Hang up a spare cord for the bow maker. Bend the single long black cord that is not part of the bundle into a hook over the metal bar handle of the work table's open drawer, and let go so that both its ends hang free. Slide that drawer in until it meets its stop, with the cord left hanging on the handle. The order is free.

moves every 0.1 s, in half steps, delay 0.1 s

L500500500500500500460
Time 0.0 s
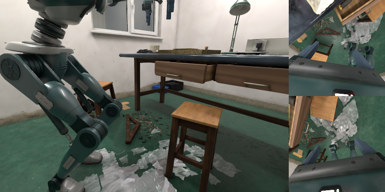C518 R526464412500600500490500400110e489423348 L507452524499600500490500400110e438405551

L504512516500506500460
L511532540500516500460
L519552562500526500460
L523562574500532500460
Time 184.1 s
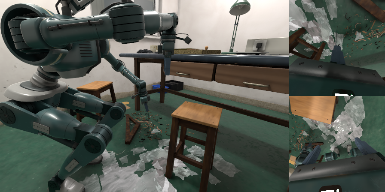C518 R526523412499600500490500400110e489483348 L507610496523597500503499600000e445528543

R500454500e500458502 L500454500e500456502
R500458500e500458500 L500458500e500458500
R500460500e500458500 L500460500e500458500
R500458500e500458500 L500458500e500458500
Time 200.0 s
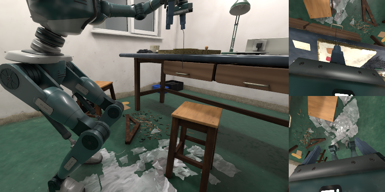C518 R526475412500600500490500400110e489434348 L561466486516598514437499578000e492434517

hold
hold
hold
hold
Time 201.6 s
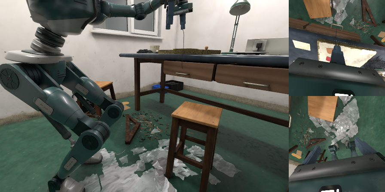C518 R526475412500600500490500400110e489434348 L561466486516598514437499578000e492434517

hold
hold
hold
hold
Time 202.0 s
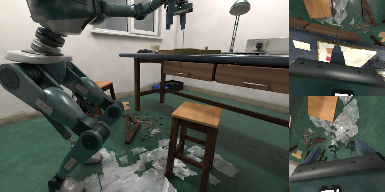C518 R526475412500600500490500400110e489434348 L561466486516598514437499578000e492434517

hold
hold
hold
hold
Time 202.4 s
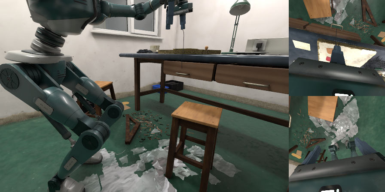C518 R526475412500600500490500400110e489434348 L561466486516598514437499578000e492434517

hold
hold
hold
hold
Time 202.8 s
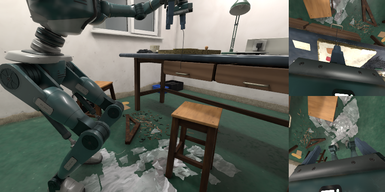C518 R526475412500600500490500400110e489434348 L561466486516598514437499578000e492434517

hold
hold
hold
hold
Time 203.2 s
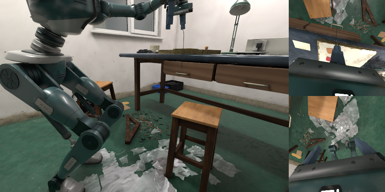C518 R526475412500600500490500400110e489434348 L561466486516598514437499578000e492434517

hold
hold
hold
hold
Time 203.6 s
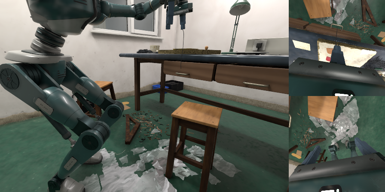C518 R526475412500600500490500400110e489434348 L561466486516598514437499578000e492434517

hold
hold
hold
L504500500
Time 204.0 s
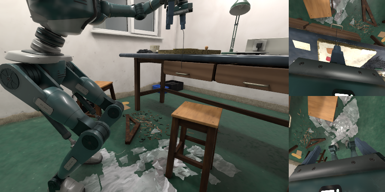C518 R526475412500600500490500400110e489434348 L561466486516598514437499578000e492434517

L508502502
L510504504
L508504504
L508502502
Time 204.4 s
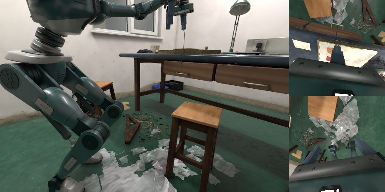C518 R526475412500600500490500400110e489434348 L563467487516598514437499578000e493434516

L510502504
L510504504
L510504502
L510502502
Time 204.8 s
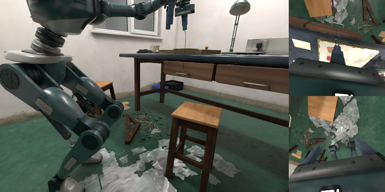C518 R526475412500600500490500400110e489434348 L565468488516598514437499578000e493434515

L508502504
hold
hold
hold
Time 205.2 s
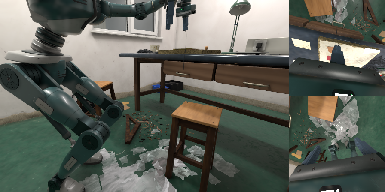C518 R526475412500600500490500400110e489434348 L566468488516598514437499578000e494434514

hold
hold
hold
hold
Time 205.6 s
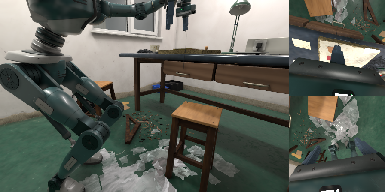C518 R526475412500600500490500400110e489434348 L566468488516598514437499578000e494434514

hold
hold
hold
hold
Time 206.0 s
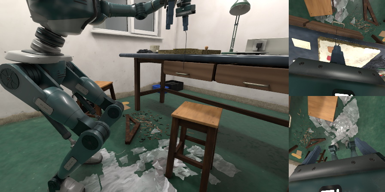C518 R526475412500600500490500400110e489434348 L566468488516598514437499578000e494434514

hold
hold
hold
hold
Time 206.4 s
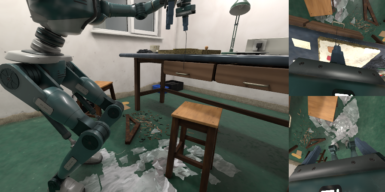C518 R526475412500600500490500400110e489434348 L566468488516598514437499578000e494434514

hold
hold
hold
hold
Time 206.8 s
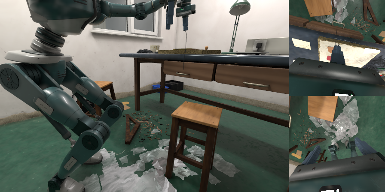C518 R526475412500600500490500400110e489434348 L566468488516598514437499578000e494434514

hold
hold
hold
hold
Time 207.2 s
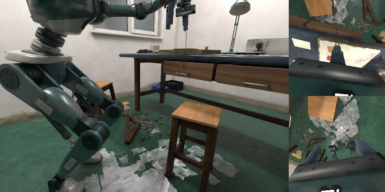C518 R526475412500600500490500400110e489434348 L566468488516598514437499578000e494434514

hold
hold
hold
hold
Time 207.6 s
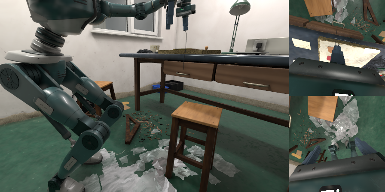C518 R526475412500600500490500400110e489434348 L566468488516598514437499578000e494434514

hold
hold
hold
hold
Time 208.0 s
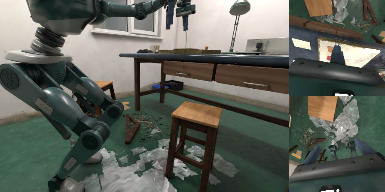C518 R526475412500600500490500400110e489434348 L566468488516598514437499578000e494434514

hold
hold
L500520500
L500542500
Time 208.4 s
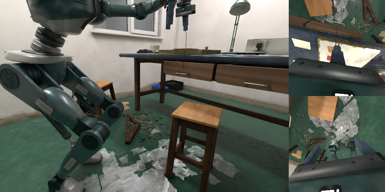C518 R526475412500600500490500400110e489434348 L566468488516598514437499578000e494434514

L500558502
L500564500
L500564500500500498500
L500564502502500498500
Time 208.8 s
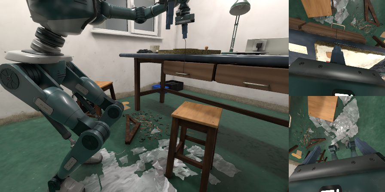C518 R526475412500600500490500400110e489434348 L566481488516598514437499578000e493440516

L498564502504500496500
L498566500504500494500
L500564500504500494500
L500564498504500494500
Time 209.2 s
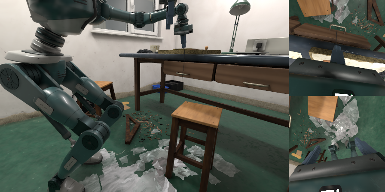C518 R526475412500600500490500400110e489434348 L566496488520597517437499578000e492447518

L496564496506500492500e494518506
L490560494506500492500e492516508
L480550486508500490500e490524508
L468540475510500486500e490522510
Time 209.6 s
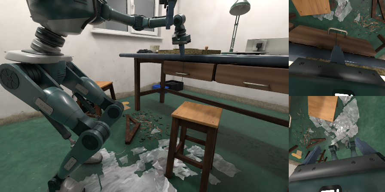C518 R526475412500600500490500400110e489434348 L564509487525595521437499578000e490451519

L463532469512500484500
L461528467512500484500
L461530467512500484500
L463536469512500486500
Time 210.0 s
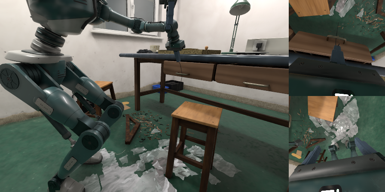C518 R526475412499600500490500400110e489434348 L556516480536589529437500578000e488456521

L468542473510500486500
L472546476510500486500
L476552482512500486500
L480556486512500486500
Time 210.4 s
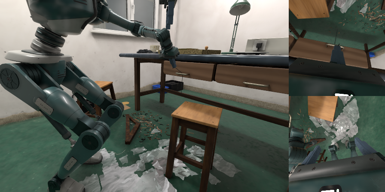C518 R526475412500600500490500400110e489434348 L549526474545582536437500578000e488462518

L488558490510500486500
L494560494510500486500
L500560500512500486500
L506560504512500486500
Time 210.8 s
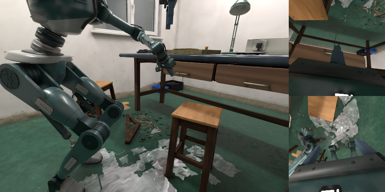C518 R526475412500600500490500400110e489434348 L546539473553573543437500578000e488469513

L514558510510500486500
L520556514510500486500
L526552520510500484500
L530550522510500484500
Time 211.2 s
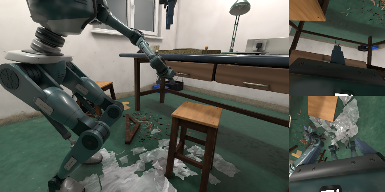C518 R526475412500600500490500400110e489434348 L550552475560563549437500577000e488477506

L534544529512500486500
L536536529510502488500
L532528525508502490500
L524520518506500492500
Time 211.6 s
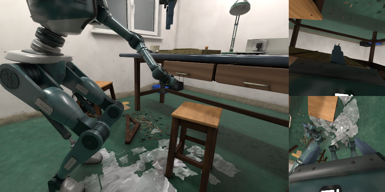C518 R526475412500600500490500400110e489434348 L557561482566552554437500578000e486483498

L514510510
L504502504
hold
hold
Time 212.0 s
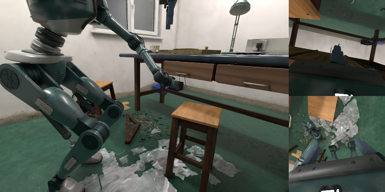C518 R526475412500600500490500400110e489434348 L560563484567550555437500578000e486486495

hold
hold
hold
hold
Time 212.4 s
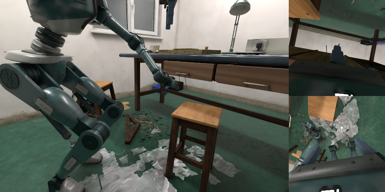C518 R526475412500600500490500400110e489434348 L560563484567550555437500578000e486485495

hold
hold
hold
hold
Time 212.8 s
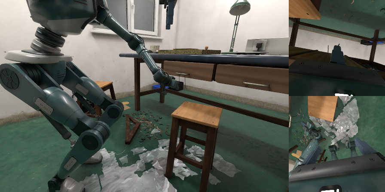C518 R526475412500600500490500400110e489434348 L560563484567550555437500578000e486485495

hold
hold
hold
hold
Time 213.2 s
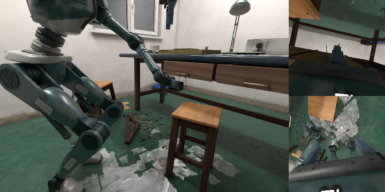C518 R526475412500600500490500400110e489434348 L560563484567550555437500578000e486485495

hold
hold
hold
hold
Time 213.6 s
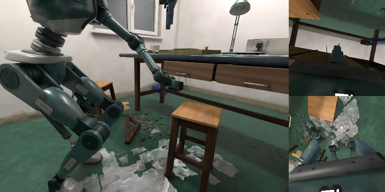C518 R526475412500600500490500400110e489434348 L560563484567550555437500578000e486485495

hold
hold
hold
hold
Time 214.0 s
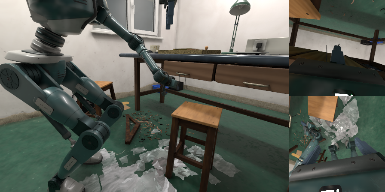C518 R526475412500600500490500400110e489434348 L560563484567550555437500578000e486485495

hold
hold
hold
hold
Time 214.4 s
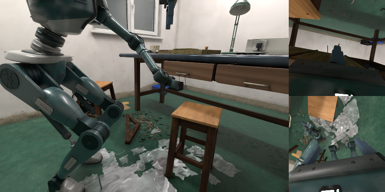C518 R526475412500600500490500400110e489434348 L560563484567550555437500578000e486485495

hold
hold
hold
hold
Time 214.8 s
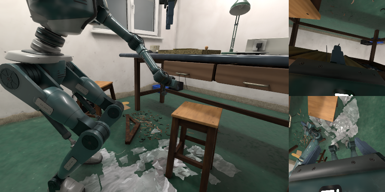C518 R526475412500600500490500400110e489434348 L560563484567550555437500578000e486485495

hold
hold
hold
hold
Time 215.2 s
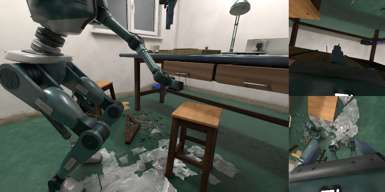C518 R526475412500600500490500400110e489434348 L560563484567550555437500578000e486485495

L500500500500500500536
hold
hold
hold
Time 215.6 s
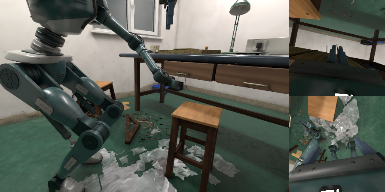C518 R526475412500600500490500400110e489434348 L560563484567550555437500578013e486485495

hold
hold
hold
hold
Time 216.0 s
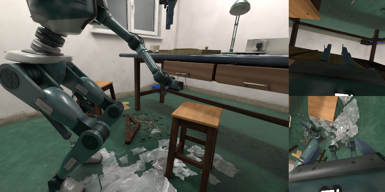C518 R526475412500600500490500400110e489434348 L560563484567550555437500578036e486485495

hold
hold
hold
hold
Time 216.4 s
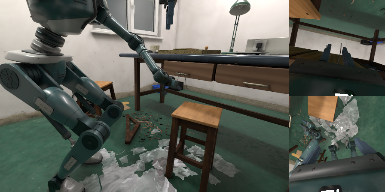C518 R526475412500600500490500400110e489434348 L560563484567550555437500578036e486485495

hold
hold
hold
hold
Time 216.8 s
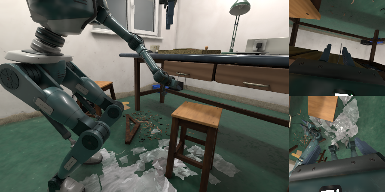C518 R526475412500600500490500400110e489434348 L560563484567550555437500578036e486485495

hold
hold
hold
hold
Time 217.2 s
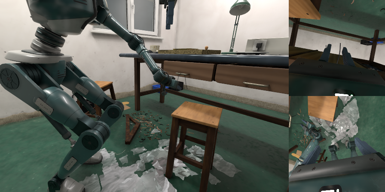C518 R526475412500600500490500400110e489434348 L560563484567550555437500578036e486485495

hold
hold
hold
hold
L486492488500500500540
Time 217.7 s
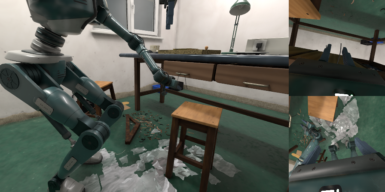C518 R526475412500600500490500400110e489434348 L560563484567550555437500578036e486485495

L472486478500500500540
L464480471500500498540e504490508
L461478469500500498540
L461478467500500500540
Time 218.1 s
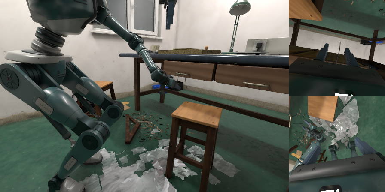C518 R526475412499600500490500400110e489434348 L554560479568549555437500578056e486484497

L461480469500500500540
L461478469500500500536
L459478467
L463480469
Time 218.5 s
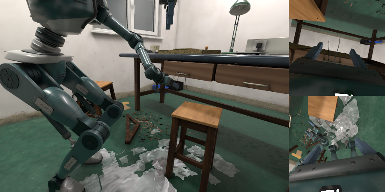C518 R526475412499600500490500400110e489434348 L546555472568549554437500578092e486483498

L470486476
L484492488
L494498496
hold
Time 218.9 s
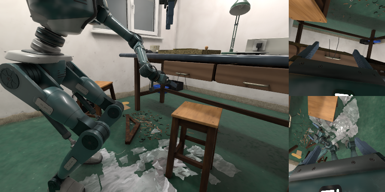C518 R526475412500600500490500400110e489434348 L539552467568549554437500578110e486484498

L500500500
hold
hold
hold
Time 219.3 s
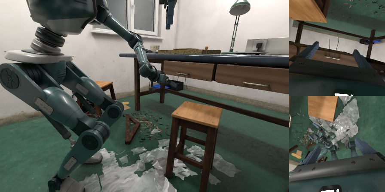C518 R526475412500600500490500400110e489434348 L539552467568549554437500578110e486484498

hold
hold
hold
hold
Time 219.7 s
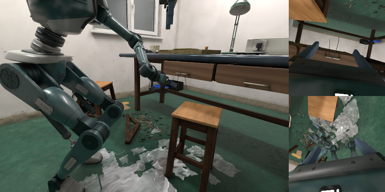C518 R526475412500600500490500400110e489434348 L539552467568549555437500578110e486484498

done
